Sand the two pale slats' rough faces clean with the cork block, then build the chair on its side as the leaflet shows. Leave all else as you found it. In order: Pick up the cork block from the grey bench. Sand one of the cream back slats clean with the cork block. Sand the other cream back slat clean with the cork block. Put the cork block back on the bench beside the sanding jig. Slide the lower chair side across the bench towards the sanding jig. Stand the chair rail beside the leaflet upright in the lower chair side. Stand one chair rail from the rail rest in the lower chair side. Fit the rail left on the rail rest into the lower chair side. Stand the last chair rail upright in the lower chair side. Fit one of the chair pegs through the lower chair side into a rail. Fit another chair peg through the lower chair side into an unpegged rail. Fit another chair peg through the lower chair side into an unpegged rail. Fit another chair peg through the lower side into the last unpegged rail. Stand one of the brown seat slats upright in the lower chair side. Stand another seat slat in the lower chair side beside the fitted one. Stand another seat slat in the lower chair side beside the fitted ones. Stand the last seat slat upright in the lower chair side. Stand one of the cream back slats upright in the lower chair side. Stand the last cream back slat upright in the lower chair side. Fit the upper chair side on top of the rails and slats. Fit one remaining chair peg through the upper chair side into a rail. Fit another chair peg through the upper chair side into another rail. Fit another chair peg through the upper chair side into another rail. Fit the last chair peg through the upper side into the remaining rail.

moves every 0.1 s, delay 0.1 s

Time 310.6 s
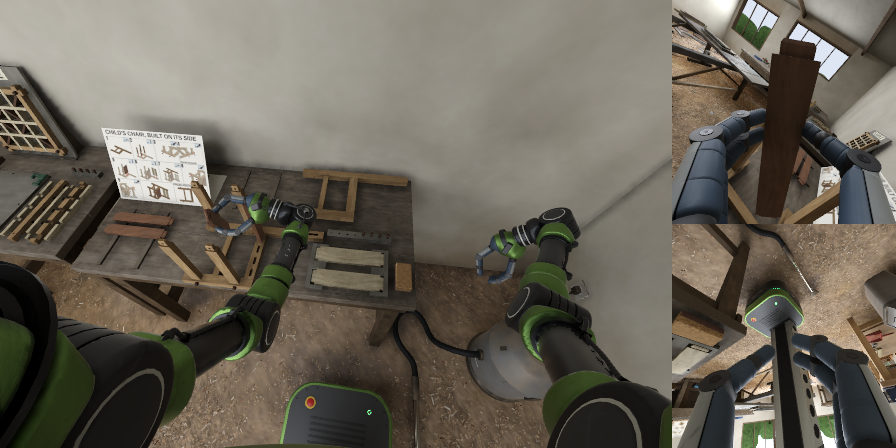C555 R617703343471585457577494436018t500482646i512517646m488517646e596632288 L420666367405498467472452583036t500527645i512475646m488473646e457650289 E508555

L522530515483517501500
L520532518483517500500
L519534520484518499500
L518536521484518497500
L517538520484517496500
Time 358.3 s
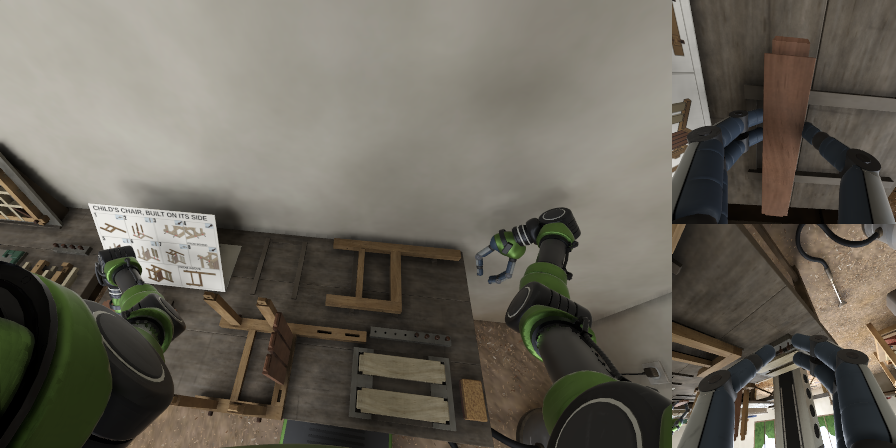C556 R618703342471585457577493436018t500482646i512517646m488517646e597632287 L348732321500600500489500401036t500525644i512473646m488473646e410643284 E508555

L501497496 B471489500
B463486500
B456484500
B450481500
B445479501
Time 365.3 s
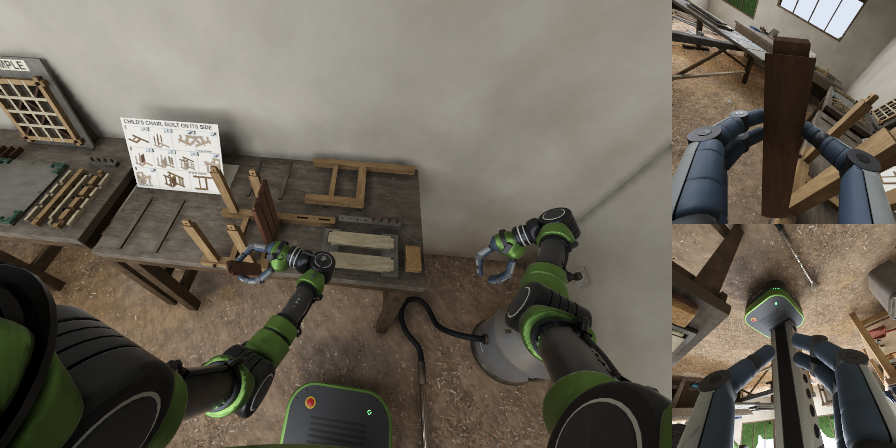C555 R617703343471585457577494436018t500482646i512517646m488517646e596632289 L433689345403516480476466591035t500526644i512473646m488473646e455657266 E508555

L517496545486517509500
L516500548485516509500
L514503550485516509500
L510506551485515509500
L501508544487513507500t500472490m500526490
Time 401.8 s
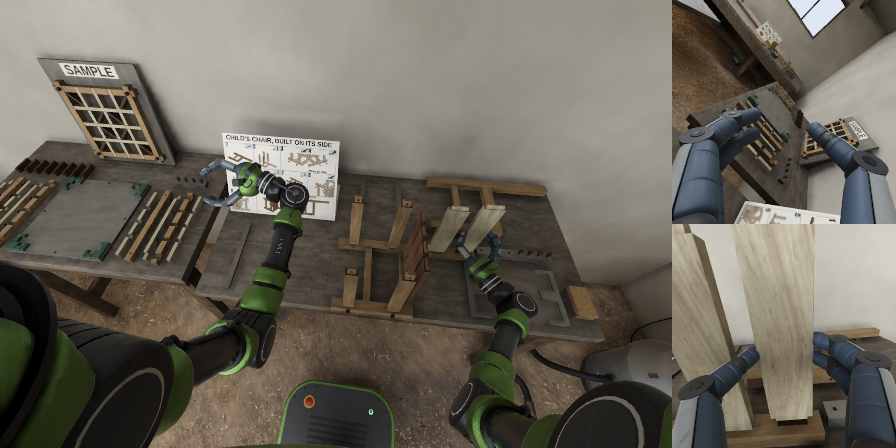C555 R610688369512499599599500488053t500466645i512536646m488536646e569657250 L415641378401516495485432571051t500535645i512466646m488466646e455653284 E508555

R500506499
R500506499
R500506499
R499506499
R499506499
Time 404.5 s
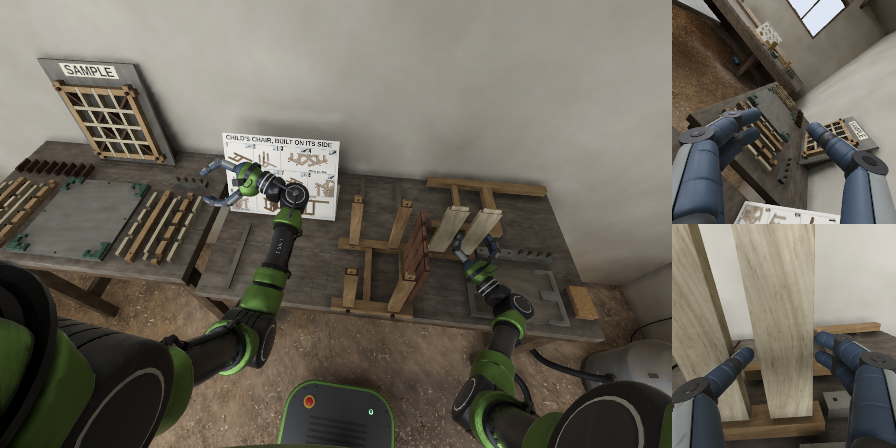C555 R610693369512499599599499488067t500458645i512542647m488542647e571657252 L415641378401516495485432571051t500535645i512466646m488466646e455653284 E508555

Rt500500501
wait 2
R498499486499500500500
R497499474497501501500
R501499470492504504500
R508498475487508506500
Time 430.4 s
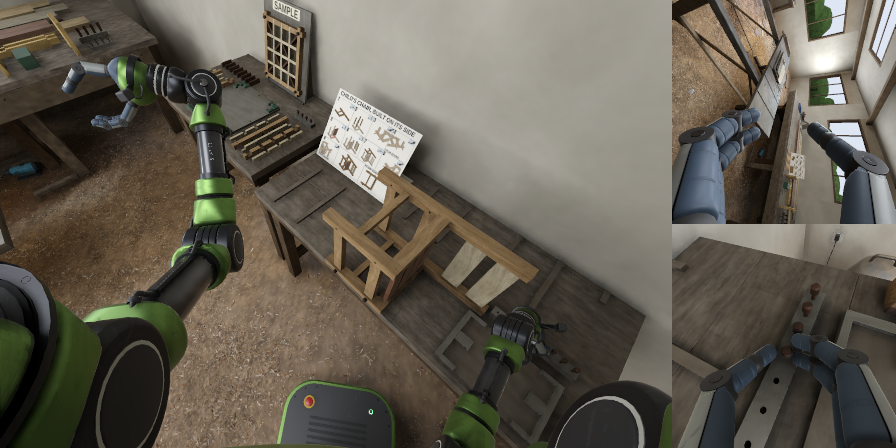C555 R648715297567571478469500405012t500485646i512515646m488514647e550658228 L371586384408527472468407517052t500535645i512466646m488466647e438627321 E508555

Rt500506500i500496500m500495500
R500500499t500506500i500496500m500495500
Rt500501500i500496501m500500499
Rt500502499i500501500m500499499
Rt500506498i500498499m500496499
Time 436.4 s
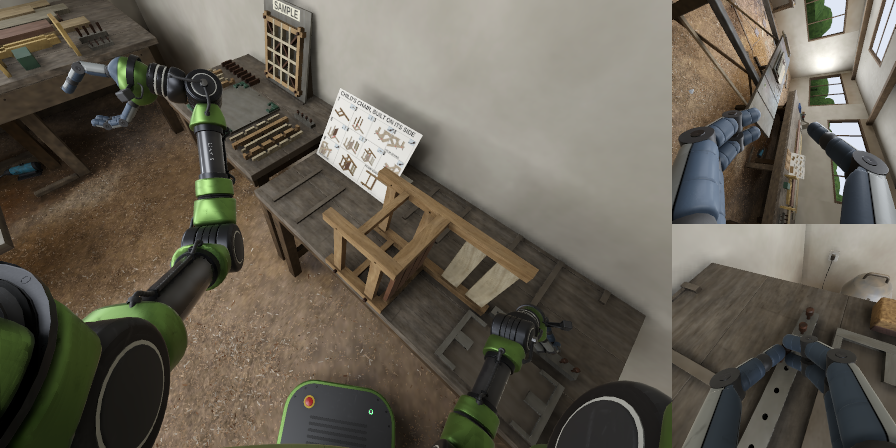C555 R650708296573564476469500405000t500493644i512507646m488508647e549658226 L371586384408527472468407517052t500535645i512466646m488466647e438627321 E508555

R498501501492500498500
R496501502489500498500
R496501502488500498500
R496501502488500498500
R496502502488500498500
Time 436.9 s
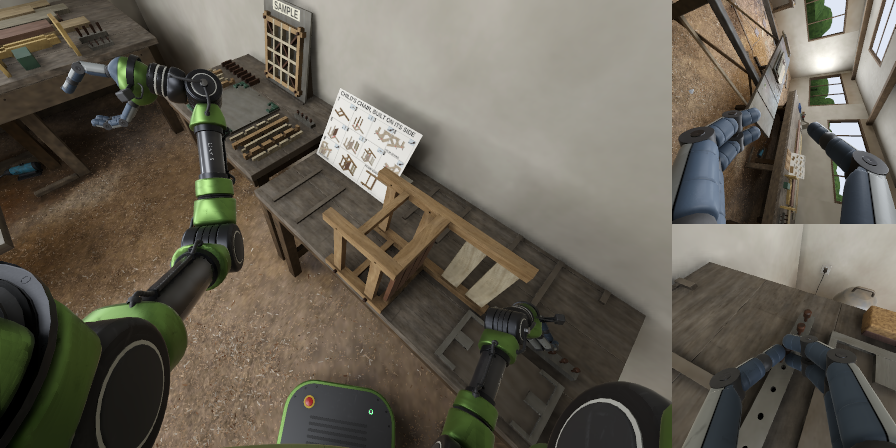C555 R648708297575557466469485406000t500493644i512507646m488508647e552658229 L371586384408527472468407517052t500535645i512466646m488466647e438627321 E508555

R495502502488501498500
R495502501489501498500
R497502501492500499500
R499502500
R500502500498500500500
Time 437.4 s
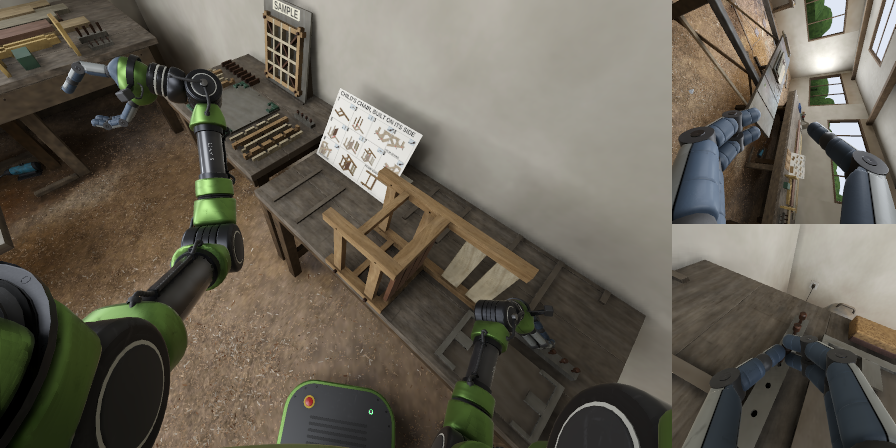C555 R647709297576551459468475409000t500493644i512507646m488508647e554659231 L371586384408527472468407517052t500535645i512466646m488466647e438627321 E508555

hold
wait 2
R500500499
R499501499
R499502499
R499503499
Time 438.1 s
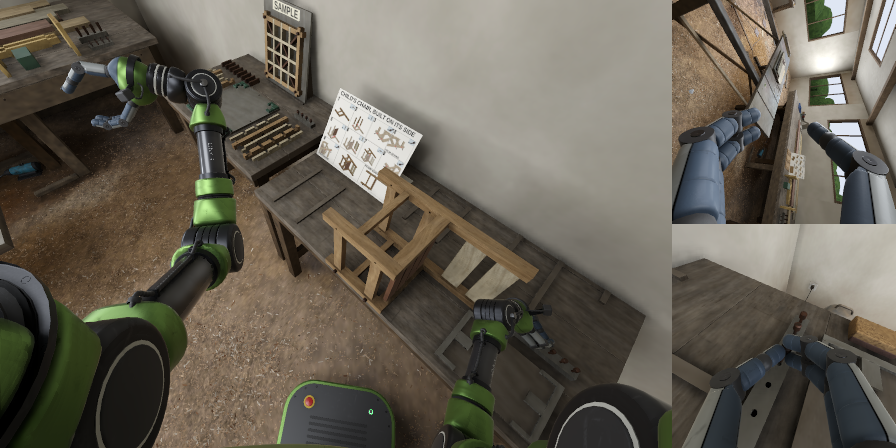C555 R647710297576550459468474409000t500493644i512507646m488508647e555659232 L371586384408527472468407517052t500535645i512466646m488466647e438627321 E508555

R500504499
R500504499
R500504499
R500503500
R500504500
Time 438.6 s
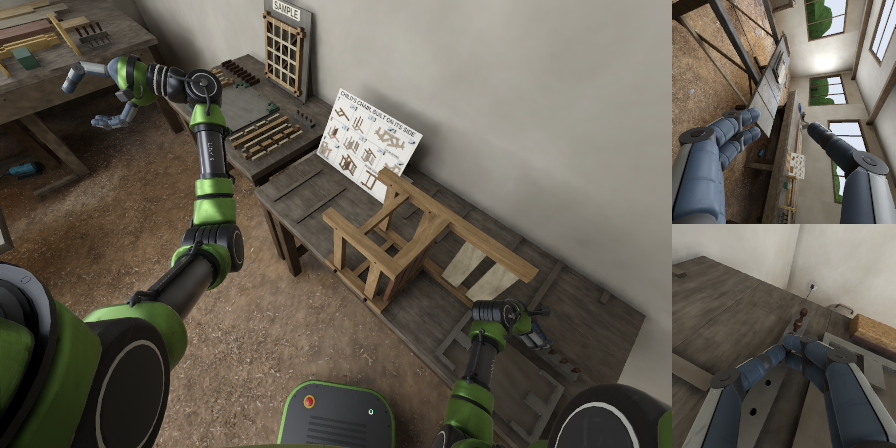C555 R647711297576550459468474409000t500493644i512508646m488508646e555659232 L371586384408527472468407517052t500535645i512466646m488466647e438627321 E508555

R500504500
R500504499
R500503499
R500503499
hold
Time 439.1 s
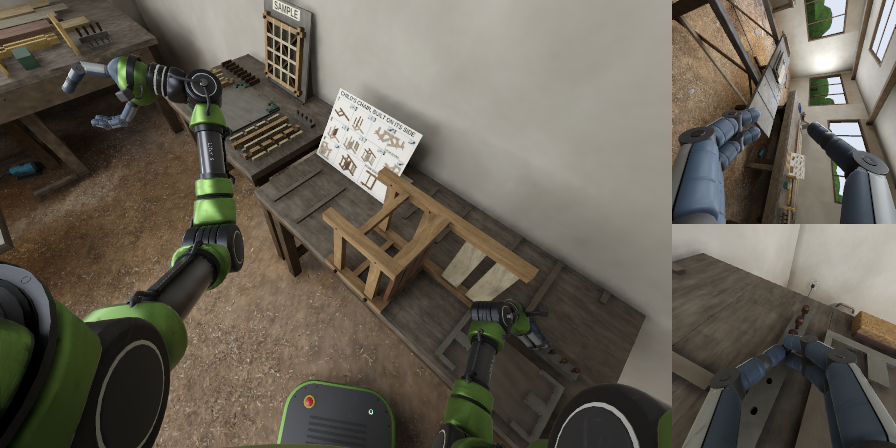C555 R647713298576550459468474409000t500493644i512508646m488508646e555659233 L371586384408527472468407517052t500535645i512466646m488466647e438627321 E508555

hold
R500500499
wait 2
R500502499
R500503499
R500503499t500499500i500501500m500499499
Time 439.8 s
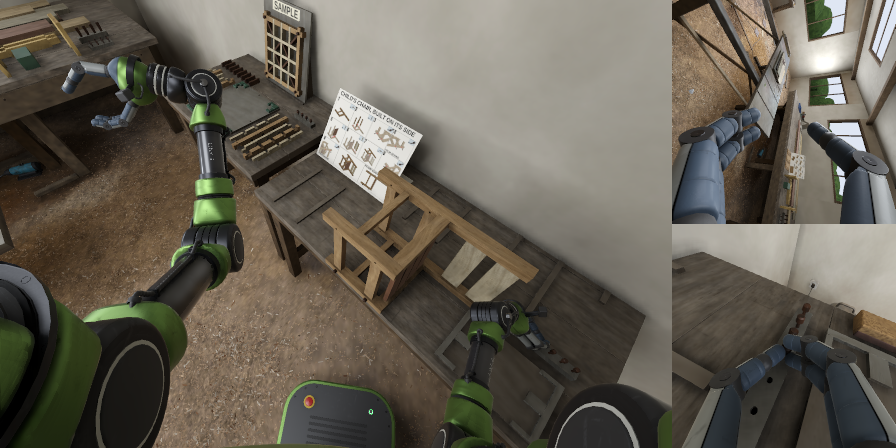C555 R647714298576550459468474409000t500493644i512508646m488508646e555659233 L371586384408527472468407517052t500535645i512466646m488466647e438627321 E508555

Rt500494501i500506501m500505500
Rt500490501i500509501m500509500
Rt500491501m500510501
Ri500505500m500506500
hold
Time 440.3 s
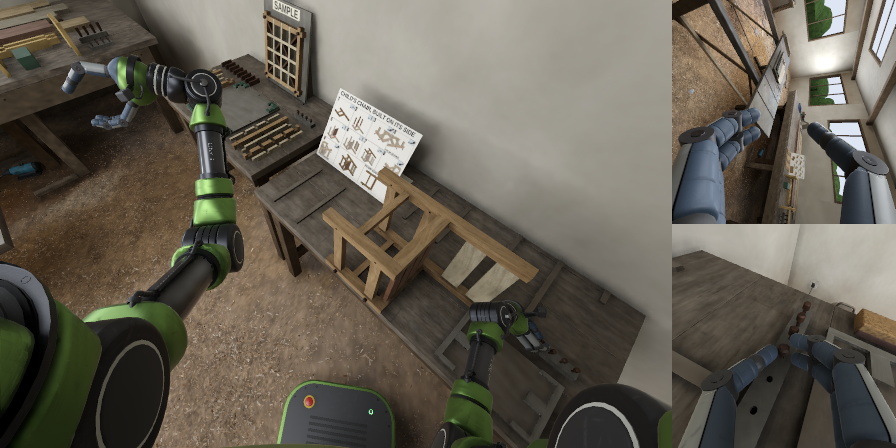C555 R647714298576550459468474409016t500483646i512516647m488516647e555659233 L371586384408527472468407517052t500535645i512466646m488466647e438627321 E508555

hold
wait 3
R500496499
R500492499
R500488499
R500487499
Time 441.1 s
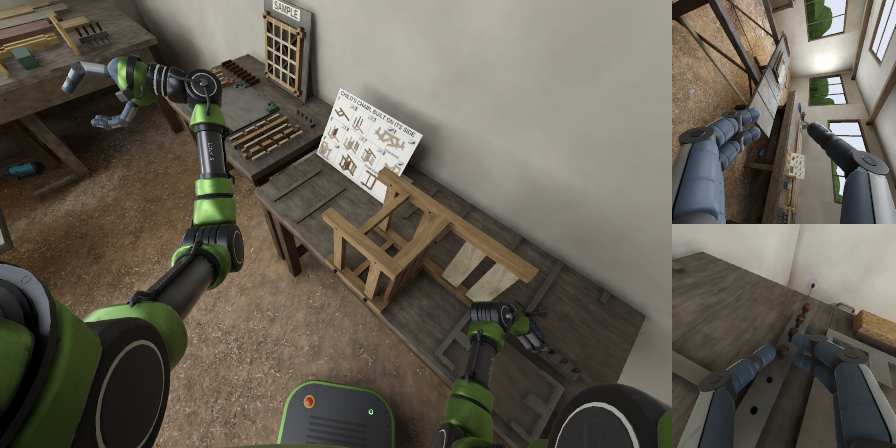C555 R646712298576550459468474409018t500482646i512517647m488517646e555659232 L371586384408527472468407517052t500535645i512466646m488466647e438627321 E508555

R500490499
hold
hold
hold
R501498499506500502500
R502496498511500505500
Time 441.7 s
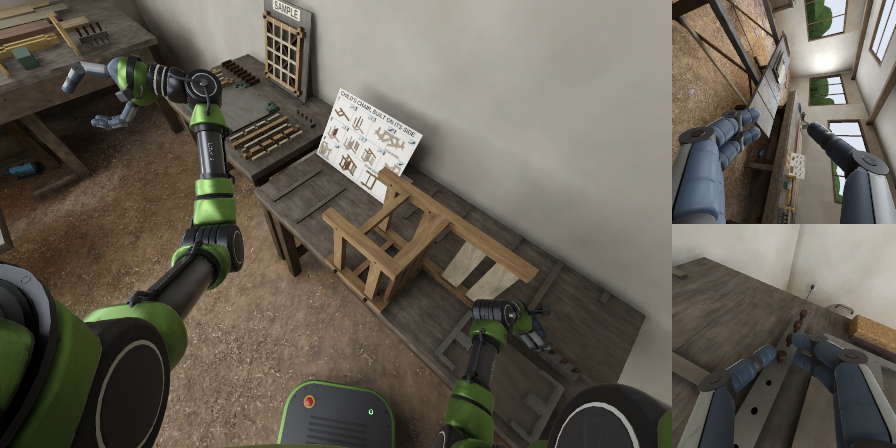C555 R646710298576551459468474409018t500482646i512517647m488517646e555659232 L371586384408527472468407517052t500535645i512466646m488466647e438627321 E508555

R503496497516500507500
R504497496518501508500
R505498496519501508500
R505498496518501507500
R504498497513500505500
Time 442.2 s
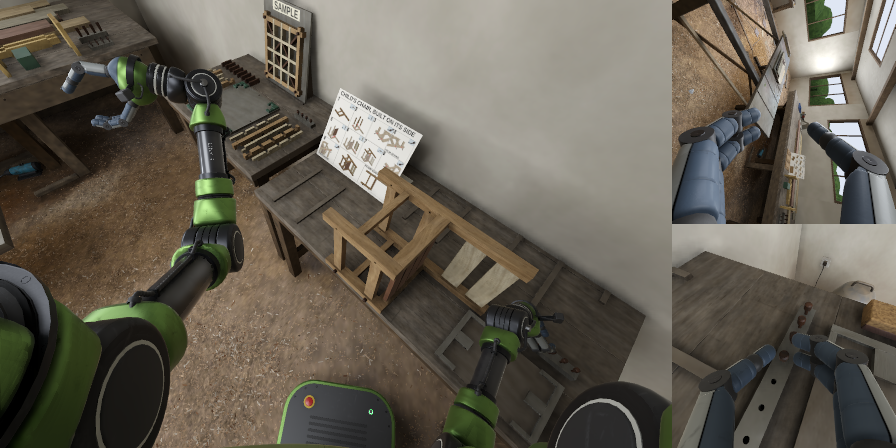C555 R648709297569567472469493405018t500482646i512517647m488517646e551658228 L371586384408527472468407517052t500535645i512466646m488466647e438627321 E508555

hold
hold
R500500499
hold
hold
R500505499
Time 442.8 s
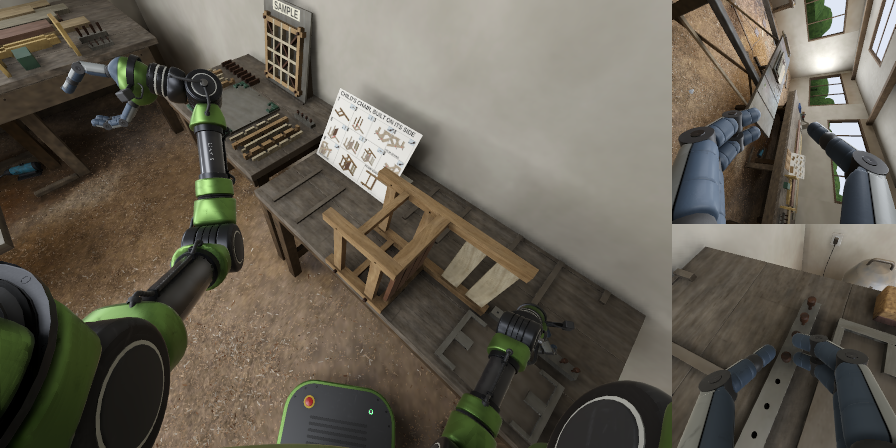C555 R648709297567571478469500405018t500482646i512517647m488517646e550658227 L371586384408527472468407517052t500535645i512466646m488466647e438627321 E508555

R500509499
R500513500500501500500
R500513500
R500512500
R500509499
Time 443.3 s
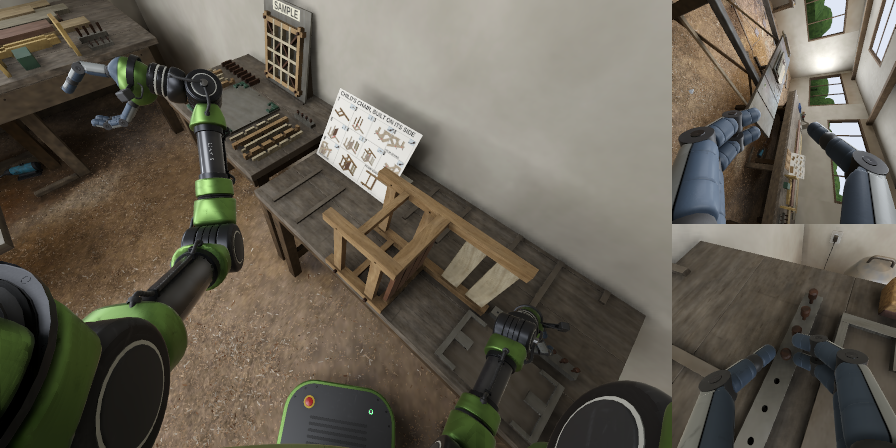C555 R648714297567571477468500405018t500482646i512517647m488517646e550658228 L371586384408527472468407517052t500535645i512466646m488466647e438627321 E508555

hold
hold
R500500499
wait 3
R501500499t500505500i500496500m500497501
Rt500506500i500495500m500496501
Rt500506500i500495500m500495500
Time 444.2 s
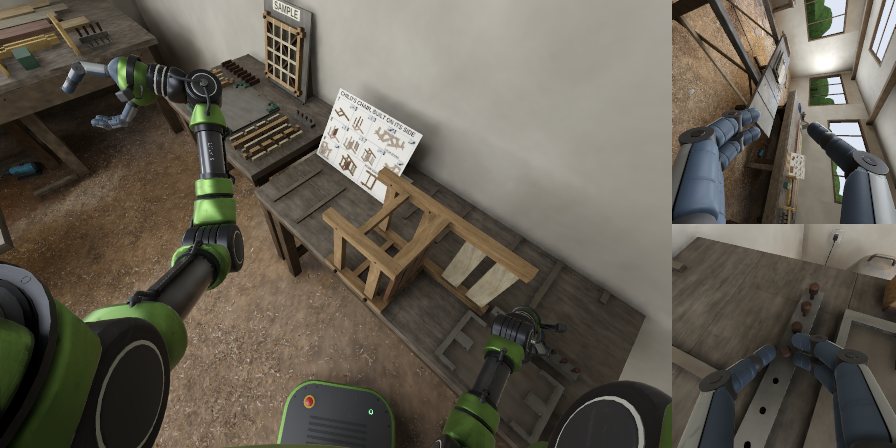C555 R648715297567571477468500405015t500484646i512516647m488516647e551658228 L371586384408527472468407517052t500535645i512466646m488466647e438627321 E508555

Rt500506500i500495500m500494500
Rt500506500i500495500m500494500
Rt500501500i500494500m500499500
Rt500504498i500497499m500496498
Rt500508496i500496497m500494497
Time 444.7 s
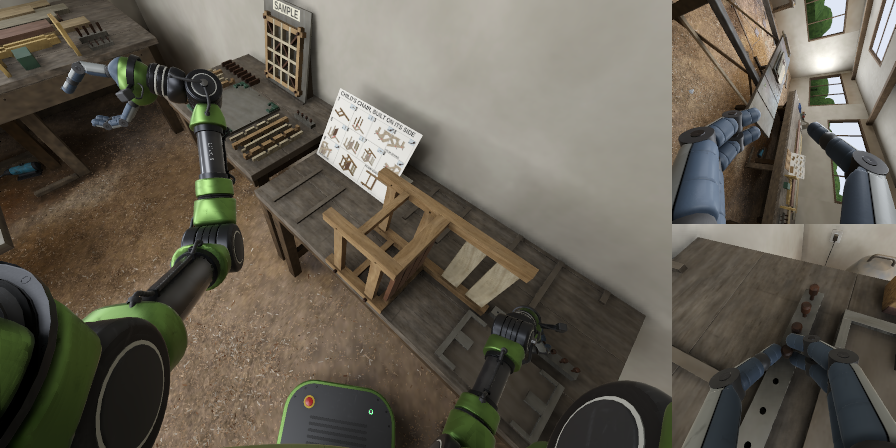C555 R648715297567571477468500405005t500489647i512510648m488513648e551658228 L371586384408527472467407517052t500535645i512466646m488466647e439627321 E508555

Rt500511494i500494496m500491496
Rt500510495
Rt500509496m500490497
hold
Rm500491497
hold
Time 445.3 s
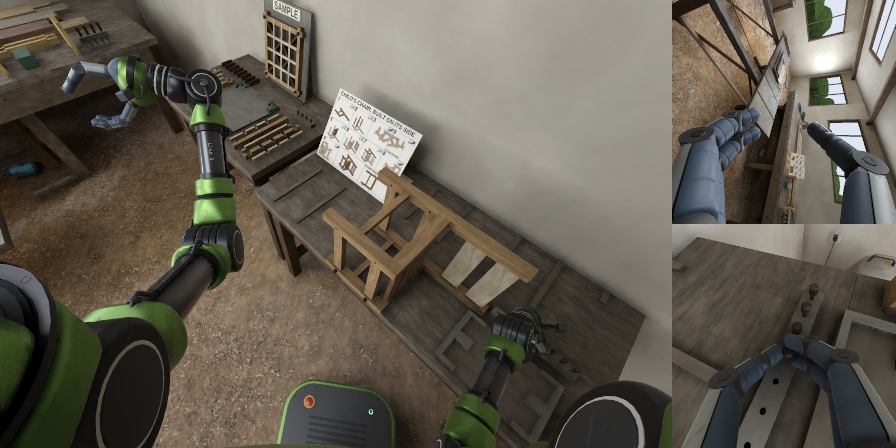C555 R648715297567571477468500405002t500491645i512509646m488513647e551658228 L371586384408527472467407517052t500535645i512466646m488466647e439627321 E508555

hold
R500498499499500496500
R500496499498500493500
R501494499497500491500t500507498i500496499
R502494498497500491500t500505498i500497499m500492497
R503494498
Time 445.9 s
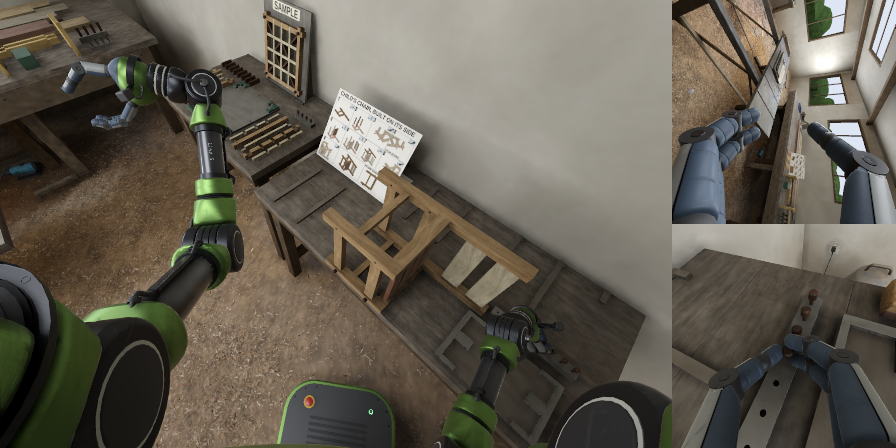C555 R649714297573564475468500405003t500491645i512510646m488512647e551658228 L371586384408527472468407517052t500535645i512466646m488466647e438627321 E508555

R504495497
R504494497t500506497i500496498m500494498
R503493497
R502488498
R501486499
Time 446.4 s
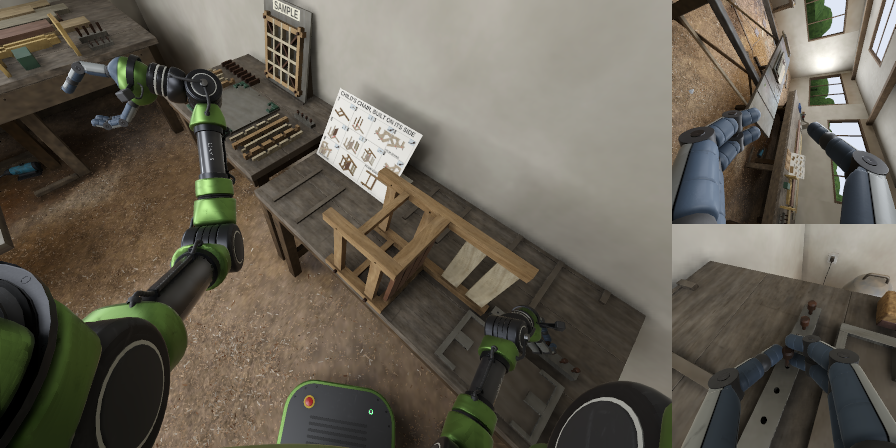C555 R650711296574562475468500405002t500491645i512510646m488512647e550658227 L371586384408527472468407517052t500535645i512466646m488466647e438627321 E508555

R501488499
R500493499
hold
hold
hold
R501477499500501498500
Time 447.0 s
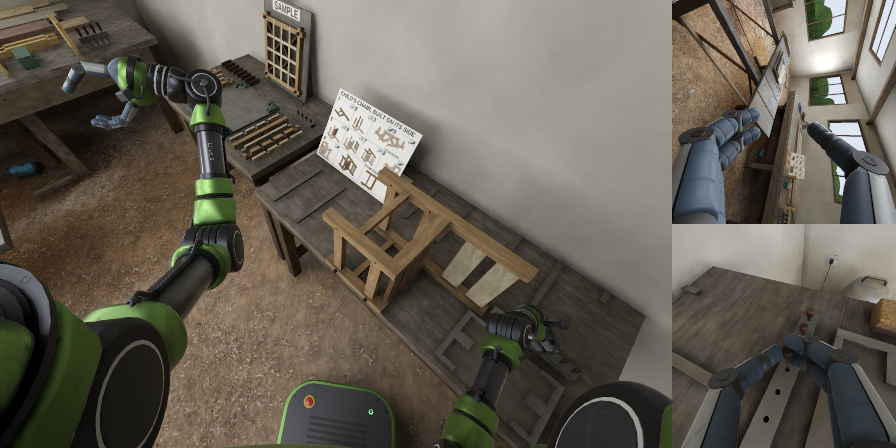C555 R650708296574562475468500405002t500491645i512510646m488512647e550658227 L371586384408527472468407517052t500535645i512466646m488466647e438627321 E508555

R502455498499503496500
R501437498499503495500
R498433497499503495500
R494432497499502495500t500506498
R490433498499502495500i500495498m500493497
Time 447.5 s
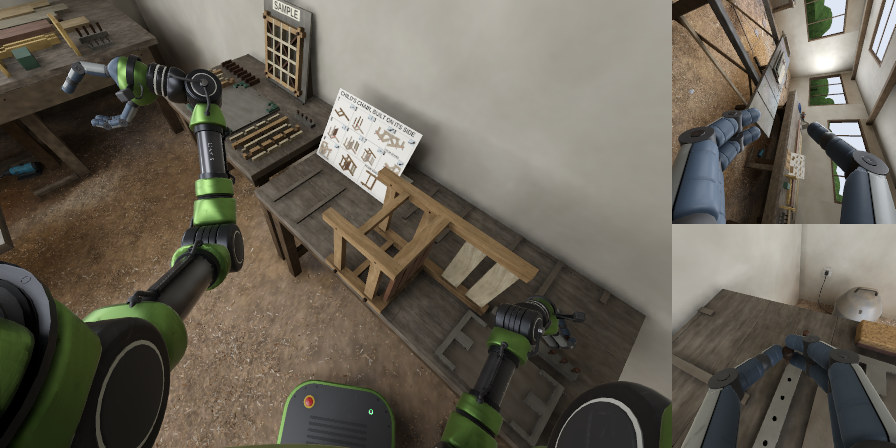C555 R650688296577558472465501406002t500491645i512510646m488512647e549658225 L371586384408527472468407517052t500535645i512466646m488466647e438627321 E508555

R485434501499500494500t500508497i500494498m500492497
R481436505499498494500m500491497
R475440513499494492500
R472445520498491490500
R468452529498488487500
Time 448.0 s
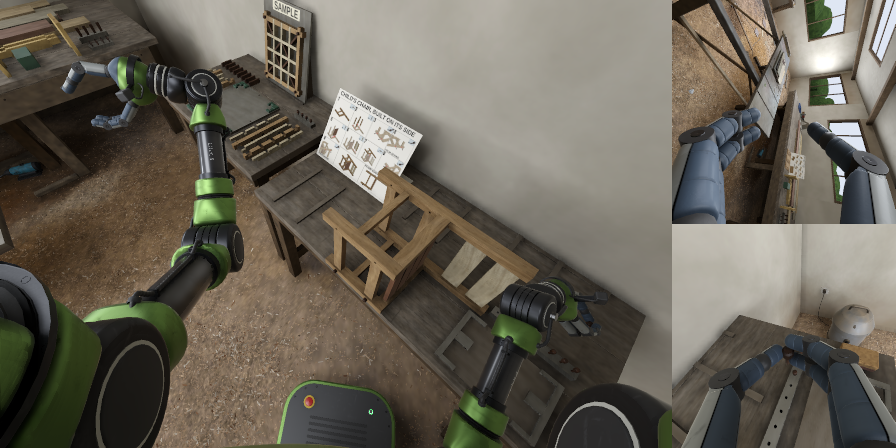C555 R642660299583550474469503405002t500491645i512510646m488512647e551658223 L371586384408527472468407517052t500535645i512466646m488466647e438627321 E508555

R466458535498486486500
R465466539497484485500
R464472541496483484500
R463477541496483484500
R462480540495483484500
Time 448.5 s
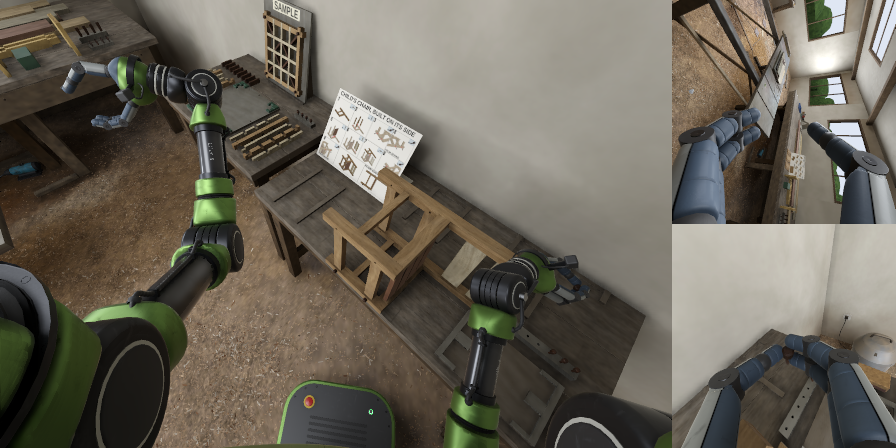C555 R628644315595530492491503400002t500491645i512510646m488512647e555658223 L371586384408527472468407517052t500535645i512466646m488466647e439627321 E508555

R462483537495483484500
R461484535494483483500
R459485533494484483500
R457485530494484483500
R456486528494485483500
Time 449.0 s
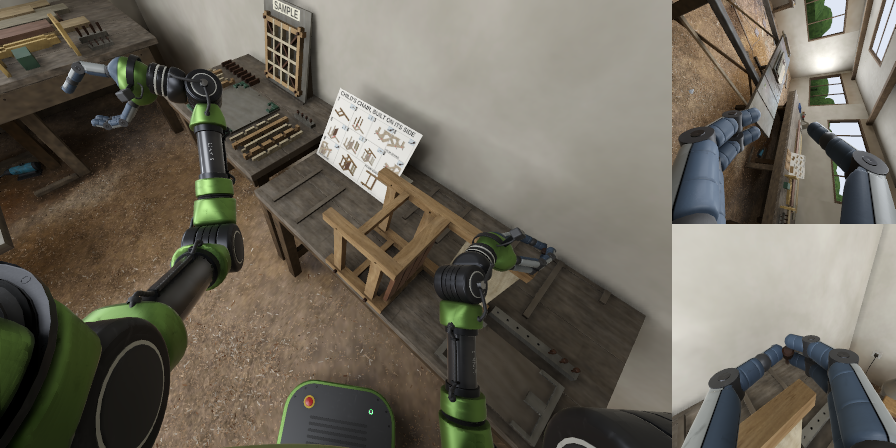C555 R611636331599506514514494401002t500491645i512510646m488512647e558658223 L371586384408527472467407517052t500535645i512466646m488466647e439627321 E508555

R455486525493485482500
R453486522493486482500
R450486519493486481500
R447486516494487481500
R445487513494487480500
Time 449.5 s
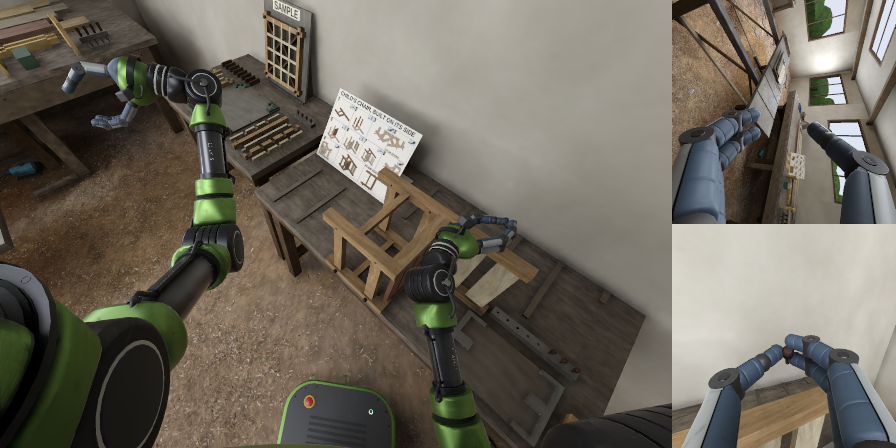C555 R590630342592483535531478407002t500491645i512510646m488512647e560658224 L371586384408527472467407517052t500535645i512466646m488466647e439627321 E508555

R441488509494487481500
R438490505495487482500
R436493500497487484500
R435497497499487486500
R434502493500487488500
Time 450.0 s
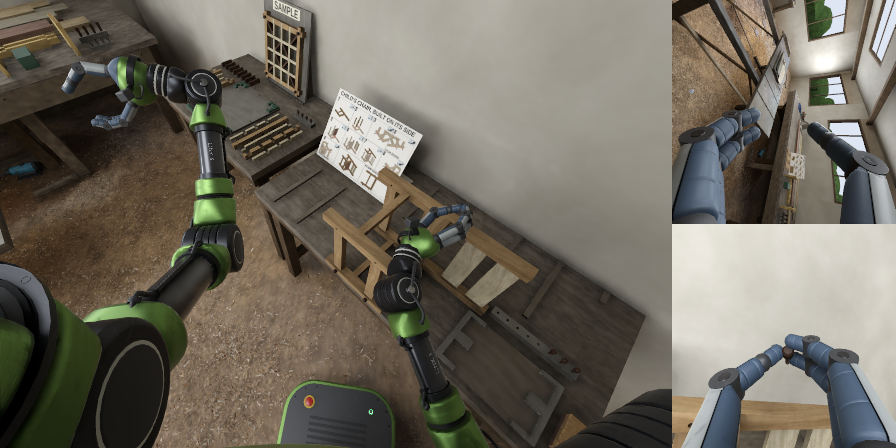C555 R561625345575462554540461417002t500491645i512510646m488512647e563658224 L371586384408527472467407517052t500535645i512466646m488466647e439627321 E508555

R435506491501486491500
R435510489502485493500
R437513487503485494500
R437517486503484495500
R439520486503484495500m500490496
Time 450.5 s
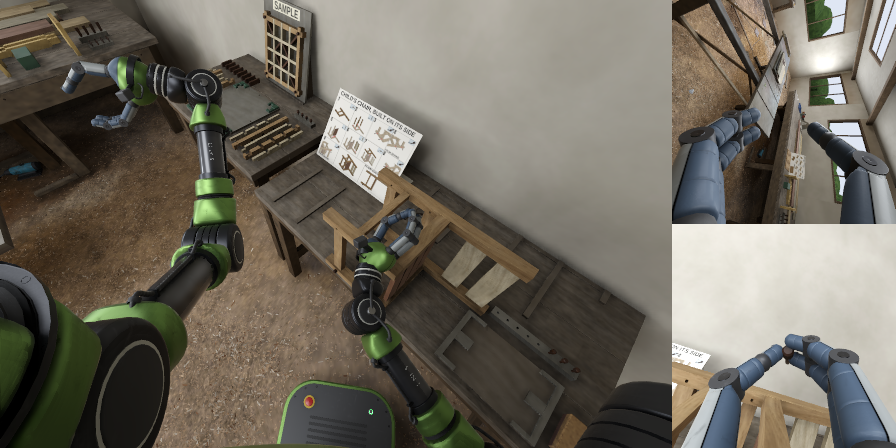C555 R536628342559454566551458425002t500491645i512510646m488512647e567658226 L371586384408527472467407517052t500535645i512466646m488466647e439627321 E508555

R440524487502483494500
R441527487501483492500
R443531489500484490500
R446534492499485487500
R452535498498488483500
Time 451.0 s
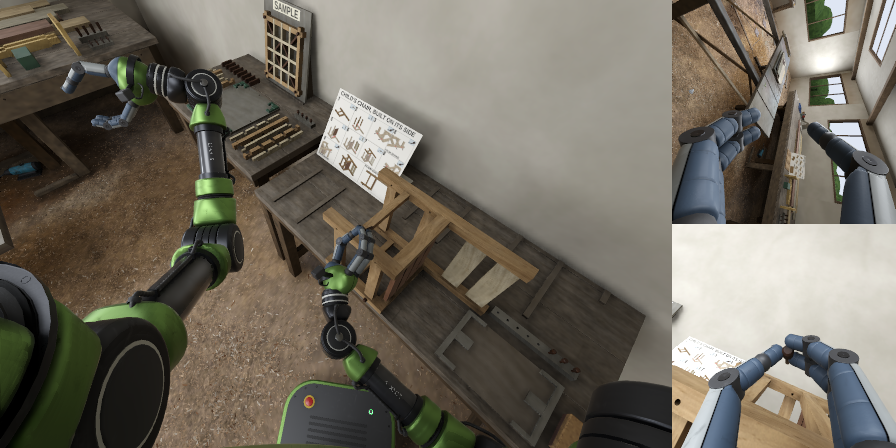C555 R509639337537447576562453437002t500491645i512510646m488512647e567658229 L371586384408527472467407517052t500535645i512466646m488466647e439627321 E508555

R460536504497490479500
R469534510497494477500
R478531514497496477500
R486528519498498479500
R493524520498499482500t500507497i500495498m500491496
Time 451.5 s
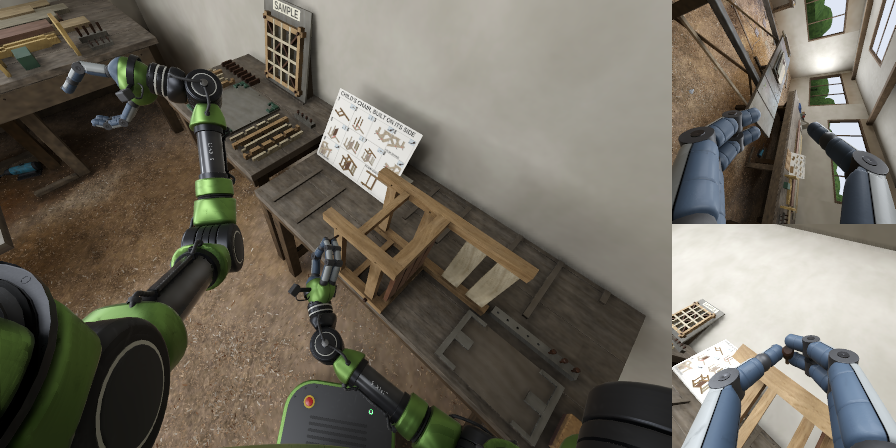C555 R493655341509443581549432446002t500491645i512510646m488512647e562659233 L371586384408527472467407517052t500535645i512466646m488466647e439627321 E508555

R498516515499500488500t500505498i500497499m500493497
R500508507499500494500
R501502502
hold
hold
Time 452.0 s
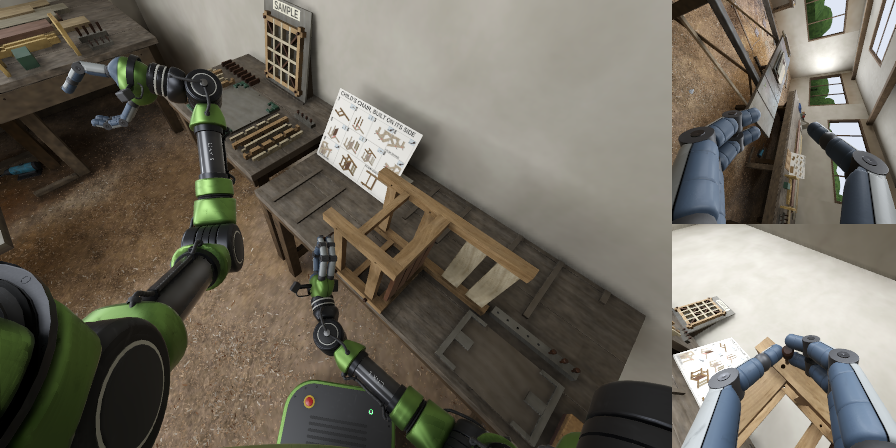C555 R492659346503443582542426447002t500491645i512510646m488512647e560659234 L371586384408527472467407517052t500535645i512466646m488466647e439627321 E508555

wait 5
R502499499
R502500501
R502502503
R502502504
R503502504
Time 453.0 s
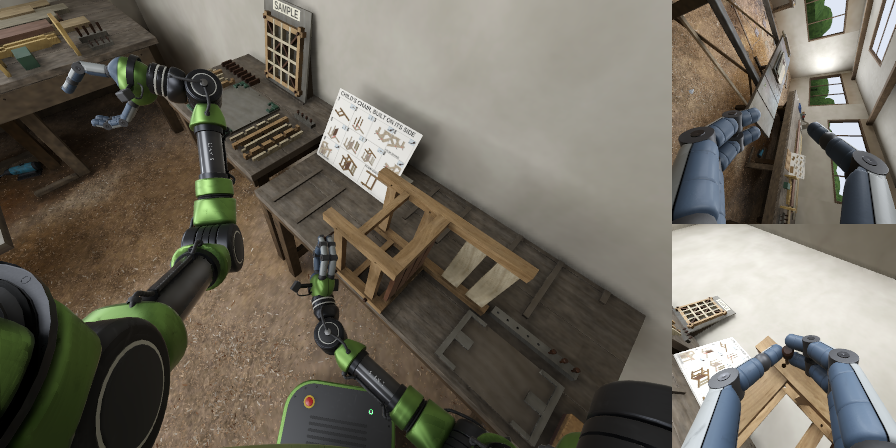C555 R492660347503443582542426447002t500491645i512510646m488512647e560659234 L371586384408527472467407517052t500535645i512466646m488466647e439627321 E508555

R504501504
R505500504
R506499503
R506499503
R506499503
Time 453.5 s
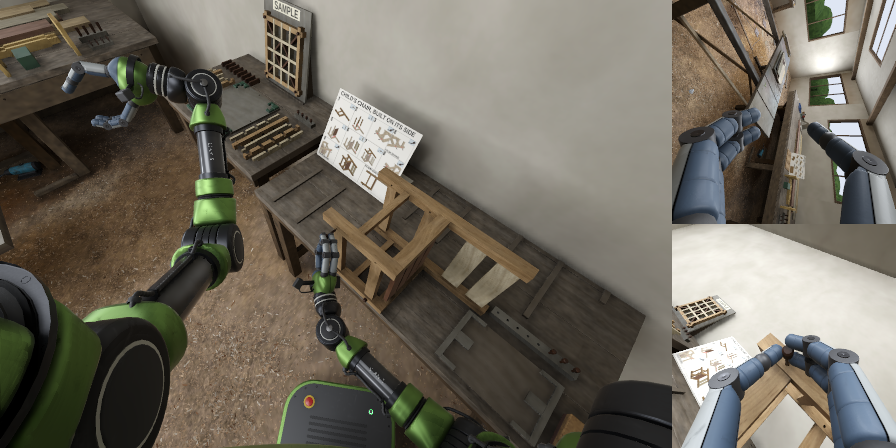C555 R494660349503443582542426447002t500491645i512510646m488512647e560659234 L371586384408527472467407517052t500535645i512466646m488466647e439627321 E508555

R506499503
R505499503
R505500503
R505500503
R505499502
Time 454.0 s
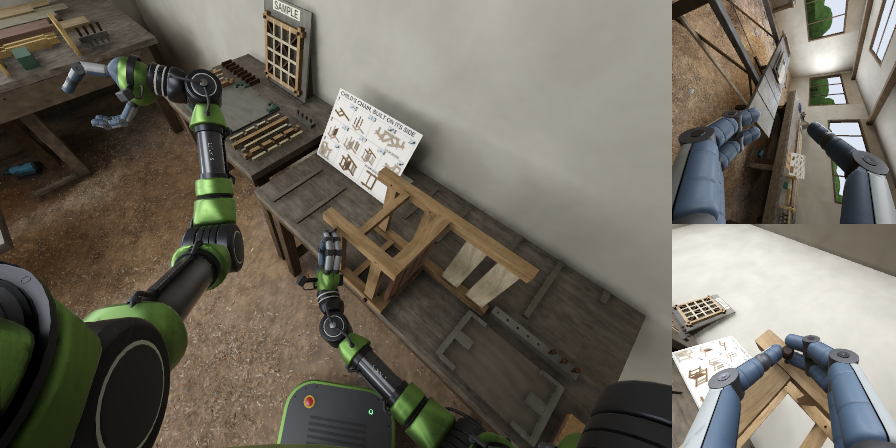C555 R496660350503443582542426447002t500491645i512510646m488512647e560659234 L371586384408527472467407517052t500535645i512466646m488466647e439627321 E508555

R504499501
hold
hold
hold
Rt500504499i500497499m500494498
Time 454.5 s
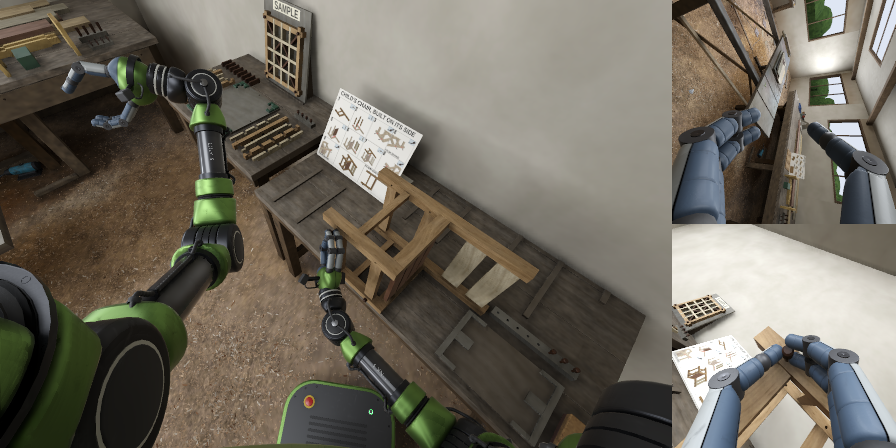C555 R497660351503443582542426447002t500491645i512510646m488512647e560659234 L371586384408527472467407517052t500535645i512466646m488466647e439627321 E508555

Rt500501500i500499500m500498500
Rt500499500i500501500m500501500
Rt500498500i500502500m500502500
Rt500497500i500504500m500503500
Rt500496500i500505500m500504500
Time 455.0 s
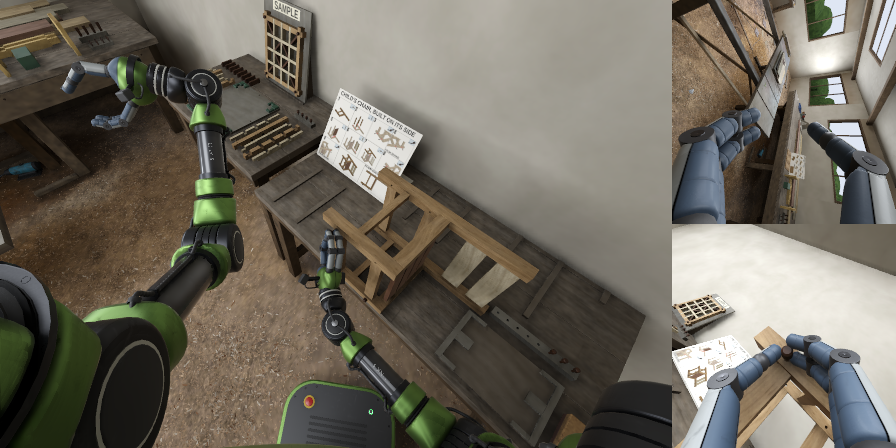C555 R497660351503443582542426447008t500488645i512512646m488514647e560659234 L371586384408527472467407517052t500535645i512466646m488466647e439627321 E508555

Rt500494500i500506500m500505500
Ri500504500m500502499
Ri500502500
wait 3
R500499498
R497499496
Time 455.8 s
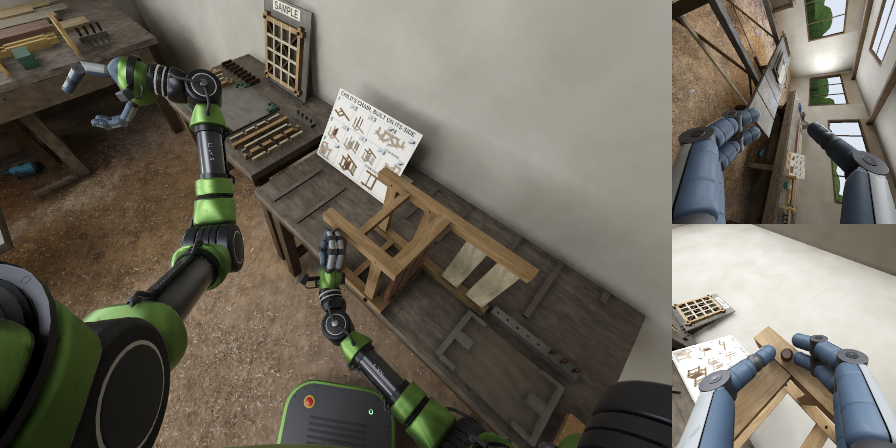C555 R497660351503443582542426447017t500482645i512517647m488517646e560659234 L371586384408527472467407517052t500535645i512466646m488466647e439627321 E508555

R494499493
R493499491
R494498490501501499500
R497496489502503498500
R501493489503504497500
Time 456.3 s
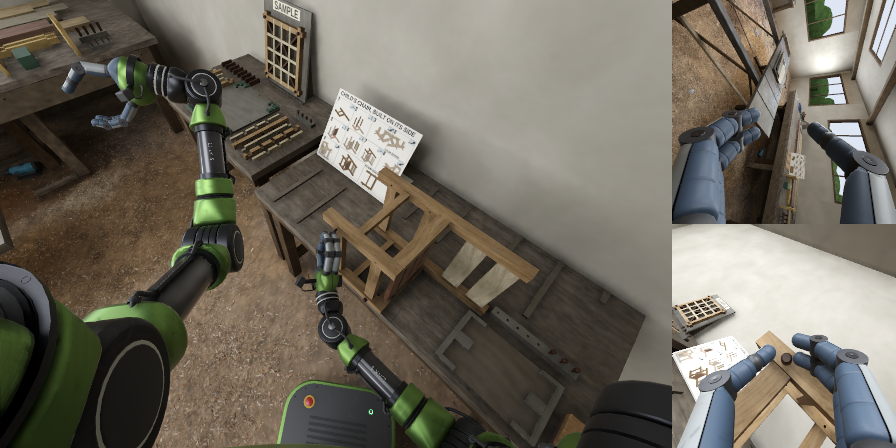C555 R494660348503443582541426447017t500482645i512517647m488517646e560659234 L371586384408527472467407517052t500535645i512466646m488466647e439627321 E508555

R504492490504505496500
R507492492504505496500
R507494497
R507496501
R507498504
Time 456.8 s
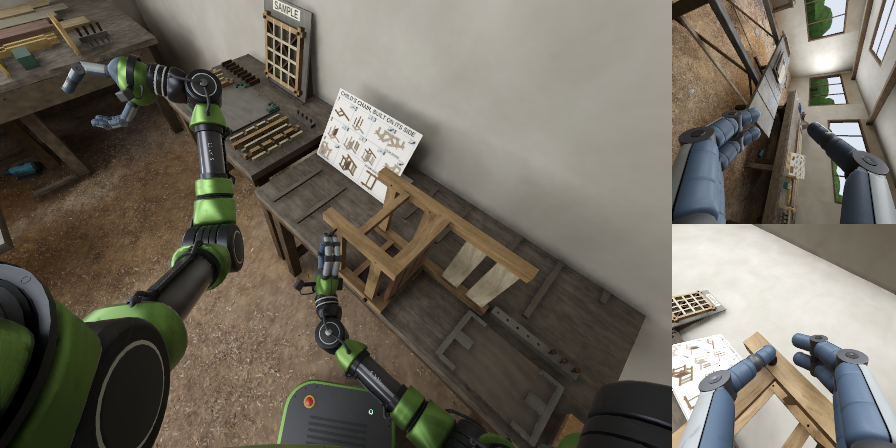C555 R496657346505439579534427441017t500482645i512517647m488517646e561659234 L371586384408527472467407517052t500535645i512466646m488466647e439627321 E508555

R507498504
R507499504
R506499503
R505499503
R504499502
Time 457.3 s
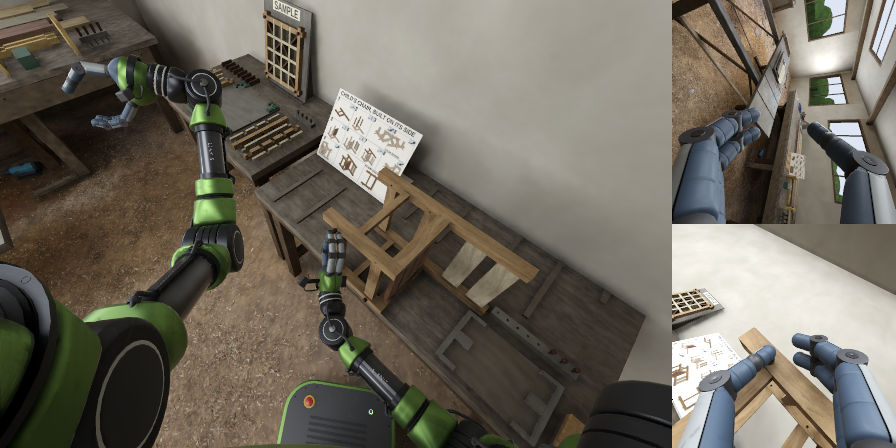C555 R498657348505439579534427441017t500482645i512517647m488517646e561659233 L371586384408527472467407517052t500535645i512466646m488466647e439627321 E508555

R503499501
hold
R498499496
R494499491t500499500
R489499487
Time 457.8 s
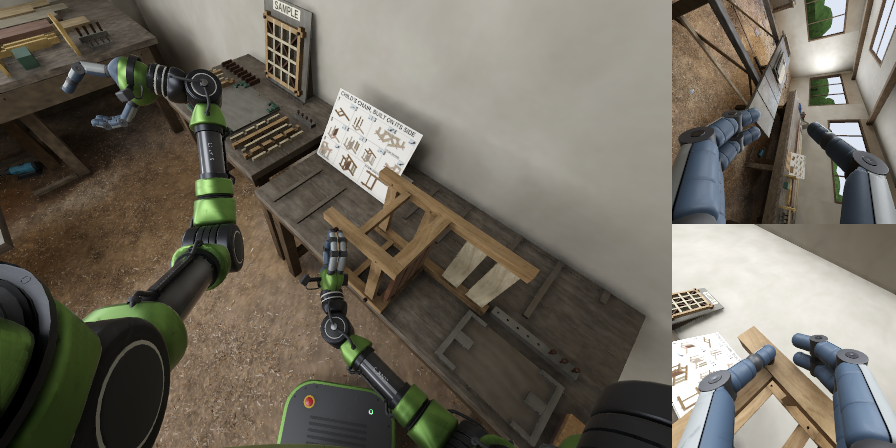C555 R499657348505439579534427441018t500482645i512517647m488517646e561659233 L371586384408527472467407517052t500535645i512466646m488466647e439627321 E508555

R488499486
R490499490
hold
hold
hold
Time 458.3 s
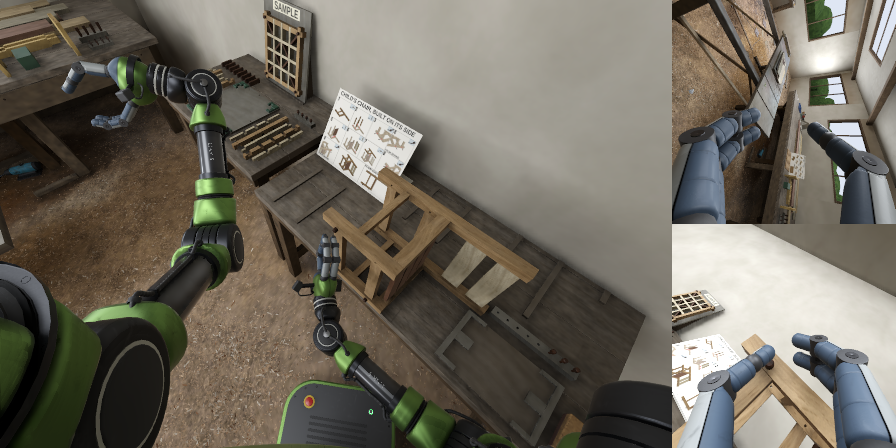C555 R494656344505439579534427441018t500481646i512517647m488517646e561659234 L371586384408527472467407517052t500535645i512466646m488466647e439627321 E508555

hold
R504491492501502504500 L479499502498496500500
R508481486502505508500 L457499505496492499500
R518470484503508513500t500501500 L439499507495489499500
R527463488503510517500 L438499507494489498500
